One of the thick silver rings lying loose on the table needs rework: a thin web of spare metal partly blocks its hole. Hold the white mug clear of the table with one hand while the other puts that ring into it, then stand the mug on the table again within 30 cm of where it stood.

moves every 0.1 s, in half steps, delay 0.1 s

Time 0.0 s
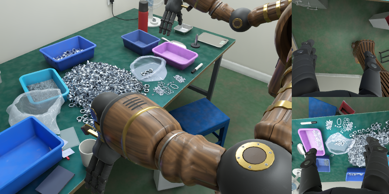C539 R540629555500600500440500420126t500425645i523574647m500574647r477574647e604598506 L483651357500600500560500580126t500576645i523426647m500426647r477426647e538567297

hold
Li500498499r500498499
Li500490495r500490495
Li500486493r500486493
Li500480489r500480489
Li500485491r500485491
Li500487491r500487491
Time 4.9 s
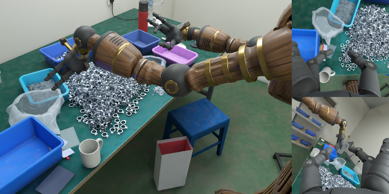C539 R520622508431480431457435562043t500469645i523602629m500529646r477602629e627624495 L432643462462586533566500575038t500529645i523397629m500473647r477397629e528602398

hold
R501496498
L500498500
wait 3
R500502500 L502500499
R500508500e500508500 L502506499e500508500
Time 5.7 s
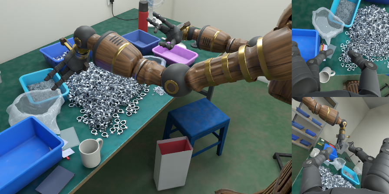C539 R520622508431480431457435562043t500469645i523602629m500529646r477602629e627624495 L432643462462586533566500575038t500529645i523397629m500473647r477397629e528602398

R500514500e502518499 L500516500e500516500
R500524500e502528499 L500526500e500526500
R500532500e502536499 L500532500e500534500
R500540500e502540499 L500540500e500540500
R500548500e500542500 L500546500e500542500
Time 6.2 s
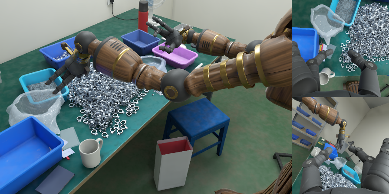C539 R520628508431480431457435562043t500469645i523602629m500529646r477602629e627629495 L433648462462586533566500575038t500529645i523397629m500473647r477397629e528608398

R502550499e500542500 L500550500e502544499
R502546499e500542500 L502548499e502542499
R500542500e500540500 L502542499e500540500
R500540500e500540500 L499538498e500540500
R499540498e499542498 L499540498e500540500
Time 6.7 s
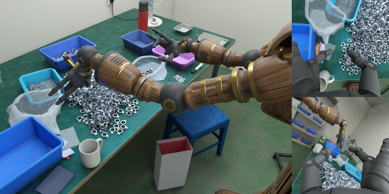C539 R520640508431480431457435562043t500469645i523602629m500529646r477602629e627641495 L433661462462586533566500575038t500529645i523397629m500473647r477397629e528619398

R499538498e501542498 L500538500e500540500
R500538500e502542499 L500538500e500540500
R502540499e502542499 L502540499e500542500
R502540499e502542499 L502540499e500542500
R500540500e500542500 L500540500e500540500
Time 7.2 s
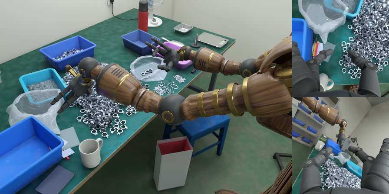C539 R520653508431480431457435562043t500469645i523602629m500529646r477602629e627653495 L432673462462586533566500575038t500529645i523397629m500473647r477397629e528631398

R500540500e500542500 L500540500e500540500
R500538500e500542500 L500538500e500540500
R502538499e502542499 L502538499e500542500
R502540499e500542500 L502540499e500540500
R500540500e500540500 L502540499e500540500
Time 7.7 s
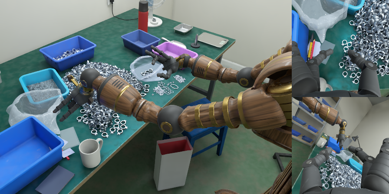C539 R520664508431480431457435562043t500469645i523602629m500529646r477602629e627664495 L432685462462586534566500575038t500529645i523397629m500473647r477397629e528643398

R500538500e500540500 L500538500e500540500
R500540500e500540500 L500540500e500540500
R500540500e500540500 L499540498e500540500
R500540500e500540500 L500540500e500540500
R502538499e502542499 L500538500e500540500
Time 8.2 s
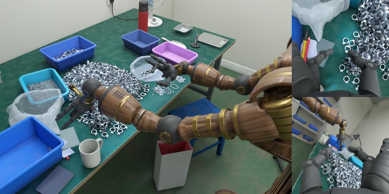C539 R520675508431480431457435562043t500469645i523602629m500529646r477602629e627675495 L432696462462586534566500575038t500529645i523397629m500473647r477397629e528654398

R502538499e502542499 L500538500e500540500
R500534500e502542499 L502534499e500540500
R500528500e502542499 L502526499e500540500
R500518500e502530499 L500518500e498528501
R500510500 L499510498
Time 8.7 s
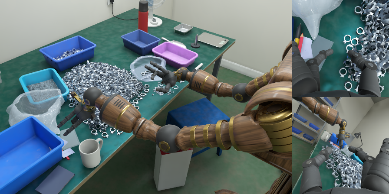C539 R520685508431480431457435562043t500469645i523602629m500529646r477602629e627687495 L433706462462586534566500575038t500529645i523397629m500473647r477397629e528665398

hold
R501500498
hold
hold
hold
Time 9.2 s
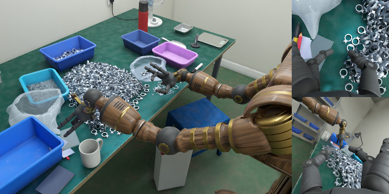C539 R520687508431480431457435562043t500469645i523602629m500529646r477602629e627689495 L432707462462586534566500575038t500529645i523397629m500473647r477397629e528667398

L498510507
L493520514
L492524518
L494524516
L496522509500498500500
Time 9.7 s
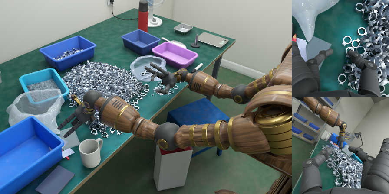C539 R520687508431480431457435562043t500469645i523602629m500529646r477602629e627689495 L431712465462586533566500575038t500529645i523397629m500473647r477397629e527664401

L499518502
L500514500
L499510498
L497506495
L493506487
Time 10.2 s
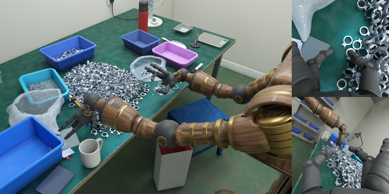C539 R520687508431480431457435562043t500469645i523602629m500529646r477602629e627689495 L431716466462586534566500576038t500529645i523397629m500473647r477397629e526662402

L487506481
L483504473498500501500t500498500
L480504470t500497499
L480504470
L489500480t500496499
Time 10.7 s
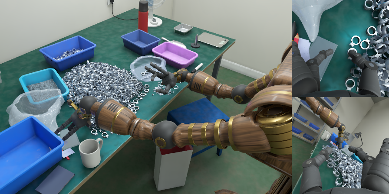C539 R520687508431480431457435562043t500469645i523602629m500529646r477602629e627689495 L427716460462586534566500575040t500531645i523397629m500473647r477397629e524661400

L496494491
L502488499t500497500
L506484507t500499500
L515488519
L521496526t500501500
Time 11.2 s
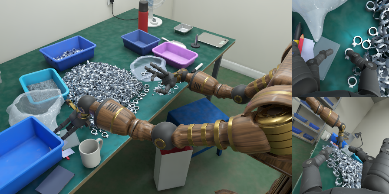C539 R520687508431480431457435562043t500469645i523602629m500529646r477602629e627689495 L426714459462586533566500575037t500527645i523397629m500473647r477397629e524661399

L519502526
L516504523
L509502512
hold
hold
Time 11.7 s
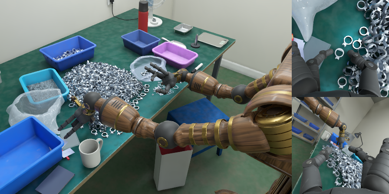C539 R520687508431480431457435562043t500469645i523602629m500529646r477602629e627689495 L431714465462586533566500576037t500528645i523397629m500473647r477397629e526663402

L501498498
L500498494
L498502494
L499506496
L499508498
L500510500
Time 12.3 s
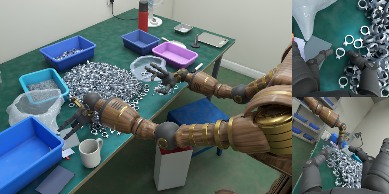C539 R520687508431480431457435562043t500469645i523602629m500529646r477602629e627689495 L431715464462586533566500575037t500528645i523397629m500473647r477397629e526663401

L500510500
L500510500
L502514499
L500500500t500501501
hold
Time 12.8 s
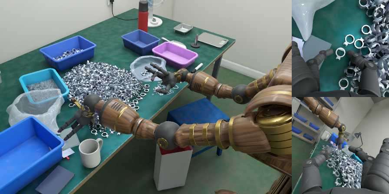C539 R520686508431480431457435562043t500469645i523602629m500529646r477602629e627689495 L430716464461586533566500575037t500528644i523397629m500473647r477397629e526663401

hold
hold
hold
Lt500501500
Lt500495500m500505500
hold
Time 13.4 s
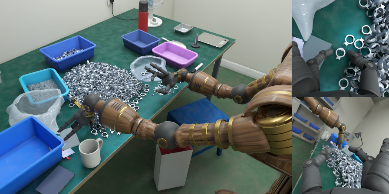C539 R520687508431480431457435562043t500469645i523602629m500529646r477602629e627689495 L430716464462586533566500575038t500528645i523397629m500473647r477397629e526663401

Lt500495500m500505500
Lt500494500m500505500
Lt500494500m500505500
Lt500494500m500505500
L499502498500500500500t500493500m500505500
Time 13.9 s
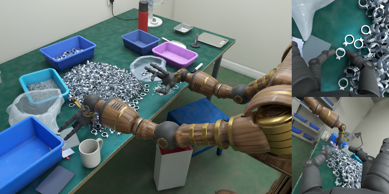C539 R520687508431480431457435562043t500469645i523602629m500529646r477602629e627689495 L431716465462586533566500575028t500525645i523397629m500479647r477397629e526663401

Lt500497499i500501501m500504499r500501501
L499504498t500496498i500505504m500506498r500505504
L499506498t500494498i500506505m500508498r500506505
Li500506505m500507498r500506505
L499506498i500506504r500506504
Li500506504r500506504
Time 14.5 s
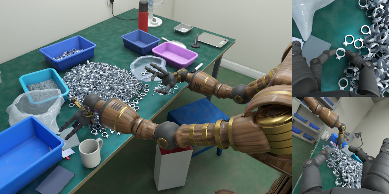C539 R520687508431480431457435562043t500469645i523602629m500529646r477602629e627689495 L431716465462586534566500575023t500523646i523403633m500482647r477403633e526663401

hold
L499508498
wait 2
L499488498
R498498501 L502468499499504498500
L517446508505516497500
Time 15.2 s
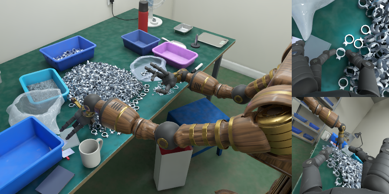C539 R520687508431480431457435562043t500469645i523602629m500529646r477602629e627689495 L431715464462586533566500575023t500522645i523408637m500482647r477408637e526663401

L536438518509530494500
L549444520511540495500
R500500500 L554452523513546495500
L555456523515548496500
L556452518518548499500
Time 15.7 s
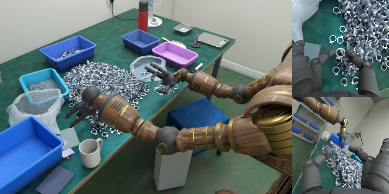C539 R520687508431480431457435562043t500469645i523602629m500529646r477602629e627689495 L441701469478584549584492553023t500522645i523408637m500481647r477408637e527666397

L557452514517546502500
L559452514517546502500
L564458515519546501500
L566466516521546501500
L572476523526544497500
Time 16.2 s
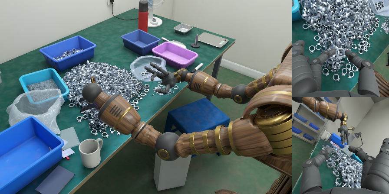C539 R520687508431480431457435562043t500469645i523602629m500529646r477602629e627688495 L458688474502575566599488510023t500522645i523408637m500481647r477408637e527669393

L578488531529540492500
L582500539531534486500
L584508544534530481500
L580510545538526478500
L577510542539520474500
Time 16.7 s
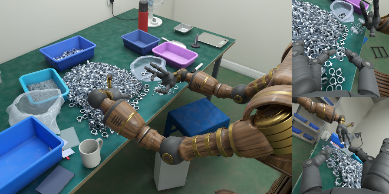C539 R520687508431480431457435562043t500469645i523602629m500529646r477602629e627688495 L480686484533552579594483471023t500522645i523408637m500481647r477408637e532674393

L574504539539516474500
L569500534539514474500
L563494527541510473500
L555494523539506474500
L544494518535502476500
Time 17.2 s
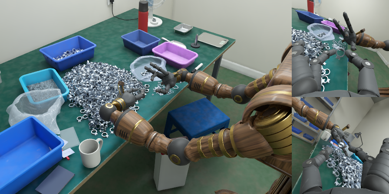C539 R520687508431480431457435562043t500469645i523602629m500529646r477602629e627688495 L499686493553515584584476451023t500522645i523408637m500481647r477408637e540680397

R499498498 L532494512529500478500
R496492499501502502500 L520496507521498484500
R489488499 L511496503512498491500
R492492500501502502500
L502500499501500498500
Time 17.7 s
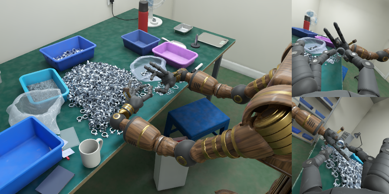C539 R519685508430479431458434563043t500469645i523602629m500529646r477602629e626688495 L508684497553481583579475444023t500522645i523408637m500481647r477408637e546684399

R502500499
hold
L500498500
hold
L500498500
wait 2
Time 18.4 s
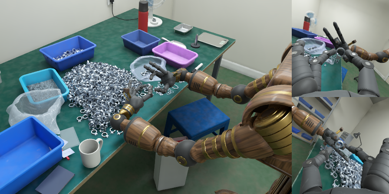C539 R518685508430479432459434563043t500469645i523602629m500529646r477602629e626688494 L508684497553479582578474444023t500522645i523408637m500481647r477408637e546684399

R497498495
R491498490
R483496482
R477494475
R477494475
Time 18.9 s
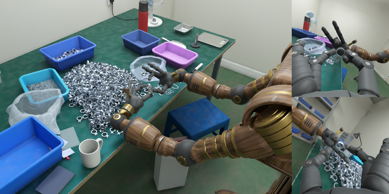C539 R516684505430479432459434563043t500469645i523602629m500529646r477602629e625688493 L508683497553479582578474444023t500522645i523408637m500481647r477408637e546684399

R482496480
R488498485 L502498499
R492498492
hold
R499498498
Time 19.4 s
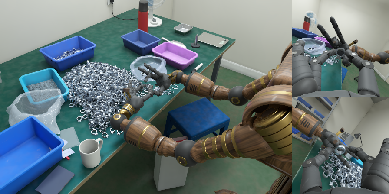C539 R512684501430479432459434563043t500469645i523602629m500529646r477602629e621688490 L508683497553479582578474444023t500522645i523408637m500481647r477408637e546684399

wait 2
Rt500504500m500496500
Rt500505500
Rm500496500
Rt500505500m500496500
Rt500505500m500496500
Rm500496500
Rt500504500m500496500
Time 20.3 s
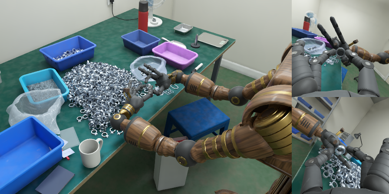C539 R512684501430479432459434563031t500475645i523602629m500523646r477602629e621688490 L508683497553479582578474444023t500522645i523408637m500481647r477408637e546684399

Rt500499500m500496500
Rt500499500m500499500
Rt500503499i500499501m500496499r500499501
Rt500505499i500494505m500494498r500494505
hold
Ri500494505r500494505
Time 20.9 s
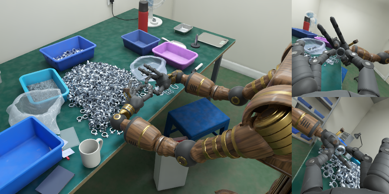C539 R512684501430479432459434563025t500477645i523599632m500520646r477599632e621688490 L508683497553479582578474444023t500522645i523408637m500481647r477408637e546684399

Rt500504499i500494505r500494505
Ri500493505r500493505
Ri500496503r500496503 Li500501501r500501501
Lt500503502i500503503m500499501r500503503
Ri500499501r500499500 Lt500522505i500509505m500482504r500509505
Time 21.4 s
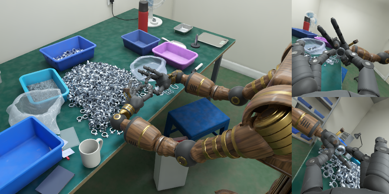C539 R512684501430479432459434563025t500477645i523591638m500520646r477591638e621688490 L508683497553479582578474444023t500522646i523409638m500481647r477409638e546684399

Lt500538504i500514507m500466504r500514507
Ri500500499r500499501 Lt500547498i500514507m500453499r500514507
Ri500502498r500497502 Lt500537495i500509504m500462496r500509504
Lt500521495m500476495
Rr500500499 Lt500511497
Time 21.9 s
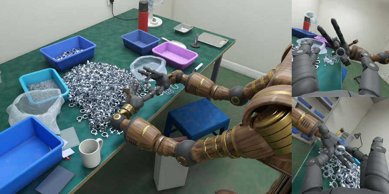C539 R512684501430479432459434563025t500477645i523589640m500520646r477590639e621688490 L508683497553479582578474444111t500565649i523424646m500436650r477424646e546684399

Rr500500499 Lt500506497
Rr500499500 L498498499501500502500t500499498i500505500m500503499r500505500
L487486489500498506500t500489499i500513500m500511499r500513500
L473474474501494512500i500512500r500512500
L454464450501490520500t500491500i500506500m500506500r500506500
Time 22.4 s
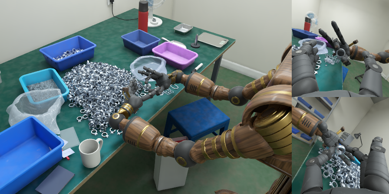C539 R512684501430479432459434563025t500477645i523589640m500520646r477587640e621688490 L506681495552481583580477445115t500568645i523435647m500435647r477435647e546684398

L440458427499486527500t500499500i500500501m500499500r500500501
L432468412497486528500t500503500i500503500m500503500r500503500
L432484406495486522500t500500499m500504500
L432498404496484516500t500497499
L433504402495482514500t500498500i500499500m500501500r500499500
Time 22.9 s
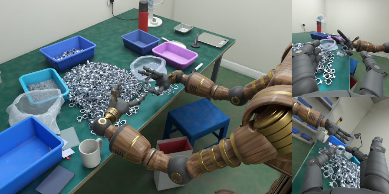C539 R512684501430479432458434563025t500477645i523589640m500520646r477587640e621688490 L490674476545494589589494455108t500565645i523440647m500439647r477440647e538684381

L435506401495482512500t500496501i500501500m500501500r500501500
L435508401496482509500t500499500i500501500r500501500
L435504401498482509500t500497500i500502500m500502500r500502500
R500500500 L435504401498482509500t500500499i500499500m500499500r500499500
L435502399498480509500t500499500i500499500m500499500r500499500
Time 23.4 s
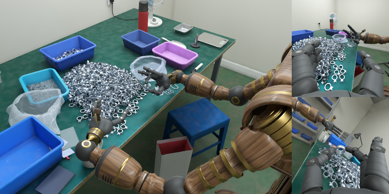C539 R512684501430479432459434563025t500477645i523589640m500520646r477587640e621688490 L469676446527503596596503473102t500561645i523442647m500441647r477442647e533681357

L439504398498478507500m500499500
L442510397498480507500
L447520398497480505500
L458536399496480501500
L469554403495482497500
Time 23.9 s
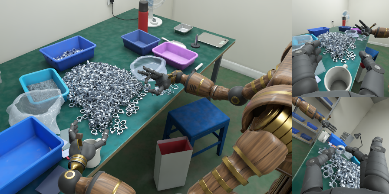C539 R511684501430479432458434563025t500477645i523589640m500520646r477587640e621688490 L454679420509506599599509490102t500561645i523441647m500441647r477441647e530673338

L485568409497486495500
L497578416496488493500
L502578435496490491500
L504570460496492491500
L504548493497496495500
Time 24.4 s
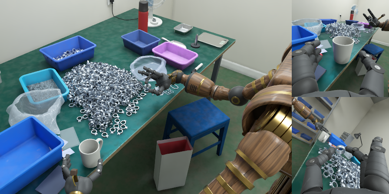C539 R511684501430479432458434563025t500477645i523589640m500520646r477587640e621687490 L449700396496511599600502504102t500561645i523441647m500441647r477441647e534672329

L504524514
R504496499 L502508514
R502498501 L500502508
R501500504 L498500507
hold
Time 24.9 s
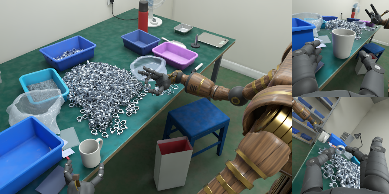C539 R511684500430479432458434563025t500477645i523589640m500520646r477587640e621688490 L450706396495512599600501505102t500561645i523441647m500441647r477441647e534674332

R502500501 L501498504t500497500i500503500m500504500r500503500
L503500512i500501500m500501500r500501500
L506502523499500498500t500496500i500501500m500501500r500501500
L508506537t500501500
L507508550t500498500i500501500m500502500r500501500
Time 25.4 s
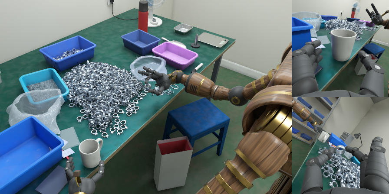C539 R512684501430479432459434563025t500477645i523589640m500520646r477587640e621688490 L450706401495512599600500505098t500558645i523442647m500442647r477442647e535675333

L501506551t500501500i500501500m500501500r500501500
L499502544t500497500i500502500m500502500r500502500
R500498500 L500502531t500499500i500501500m500501500r500501500
L501500518t500497500i500501500m500502500r500501500
L500500508t500499500m500501500
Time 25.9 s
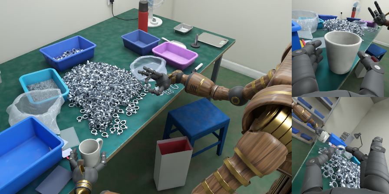C539 R512684501430479432458434563025t500477645i523589640m500520646r477587640e621688490 L451708412495512599600500505095t500557645i523444647m500444647r477444647e535678340

Lt500498500i500502500m500502500r500502500
Lt500501500i500501500m500500499r500501500
Lm500499500
Lm500499500
hold
Lt500496500i500505500m500506500r500505500
Lt500495500
Li500505500m500506500r500505500
Li500505500m500506500r500505500
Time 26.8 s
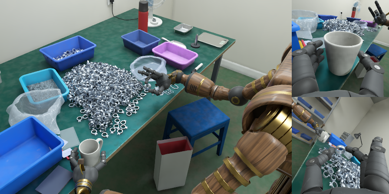C539 R512684501430479432458434563025t500477645i523589640m500520646r477587640e621688490 L451708413495512599600500505088t500554645i523448647m500448646r477448647e535678340

Li500505500m500506500r500505500
Lt500498500i500505500m500506500r500505500
Lt500497500i500505500m500506500r500505500
Lt500496500i500505500m500505500r500505500
Lt500495500i500505500m500505500r500505500
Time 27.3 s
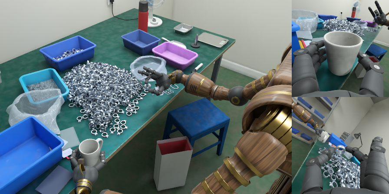C539 R512684501430479432458434563025t500477645i523589640m500520646r477587640e621688490 L451708413495512599600500505077t500551645i523455647m500456646r477455647e535678340

Lt500499500i500505500m500500501r500505500
Li500501500r500501500
Lt500490500i500504500m500505500r500504500
Lt500480498i500508499m500510499r500508499
Lt500472496i500513498m500514498r500513498
hold
Lt500473496i500514498m500515498r500514498
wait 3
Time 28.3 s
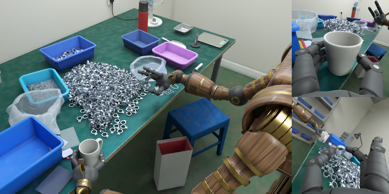C539 R511684501430479432458434563025t500477645i523589640m500520646r477587640e621688490 L451708413495512599600500505071t500548645i523459646m500459647r477459646e535678341

hold
hold
L501500498
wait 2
L499480498
R501498498 L502462501
R501490496503496497500 L515446525497508503500
R499484496508490492500 L534444553495516503500
R495478497517486485500 L547464577491522504500
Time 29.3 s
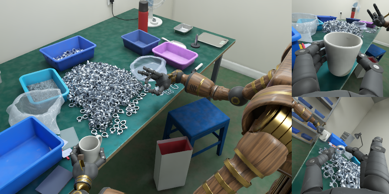C539 R511683500431480431457434562025t500477645i523589640m500520646r477587640e621687490 L452701415498513599600500502070t500547645i523459646m500459647r477459646e535677338

R495474497522482480500 L554488589487528507500
R495472497526482475500 L555492593488528509500
R494474500530484472500 L556490591484528510500
R491478498530486472500 L556484591480526511500
R488484495530490472500 L555482591481524513500
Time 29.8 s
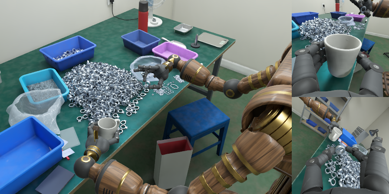C539 R510677499441510420436434539025t500477645i523588640m500520646r477587640e613679496 L467697439520526594597506477071t500547645i523459646m500459647r477459646e534681351

R485490489534494473500 L553486585479522514500
R484492488537494474500 L549488578477518514500
R484492488535496476500 L543490570474514513500
R485490489533500477500 L541494564472512511500
R488488495530502480500 L540494560472508511500
